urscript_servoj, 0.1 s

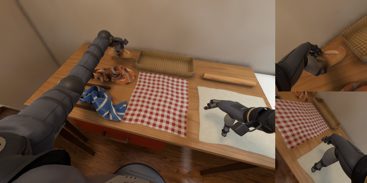R joints 10 59 -12 139 54 -79 23, 406 -234 953, 0 0 -100, 90 44 0, 96, tips 15 -12 123, 21 106 124, 4 106 125, -13 107 122, -28 104 102. L joints 57 22 -26 51 29 -53 7, 790 320 932, 21 0 -98, -98 -3 -21, 50, tips 15 -15 124, 21 -80 125, 4 -79 126, -12 -78 122, -28 -77 109. Torso joints 703. Base. Head 15 52. Camera 123 19 1408, 60 16 -79, 26 -97 0
servoj([0.1822, 1.0242, -0.2090, 2.4210, 0.9397, -1.3707, 0.3970]) # right
rq_move(0) # right
set_thumb([0.015, -0.012, 0.123]) # right
set_index([0.021, 0.106, 0.124]) # right
set_middle([0.004, 0.106, 0.125]) # right
set_ring([-0.013, 0.107, 0.122]) # right
set_little([-0.028, 0.104, 0.102]) # right
servoj([1.0016, 0.3891, -0.4458, 0.8886, 0.5020, -0.9238, 0.1200]) # left
rq_move(122) # left
set_thumb([0.015, -0.015, 0.124]) # left
set_index([0.021, -0.080, 0.125]) # left
set_middle([0.004, -0.079, 0.126]) # left
set_ring([-0.012, -0.078, 0.122]) # left
set_little([-0.028, -0.077, 0.109]) # left
set_torso([0.703])
set_base([0.000, 0.000, 0.0000])
set_head([0.2606, 0.9070])

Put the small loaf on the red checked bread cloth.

servoj([0.1799, 1.0254, -0.2071, 2.4220, 0.9399, -1.3695, 0.3972]) # right
servoj([0.9582, 0.4070, -0.4472, 1.0645, 0.4623, -1.0340, 0.2103]) # left
rq_move(162) # left
set_thumb([0.016, -0.024, 0.123]) # left
set_index([0.021, -0.076, 0.125]) # left
set_middle([0.004, -0.075, 0.125]) # left
set_ring([-0.012, -0.076, 0.121]) # left
set_base([0.000, 0.000, 0.0006])
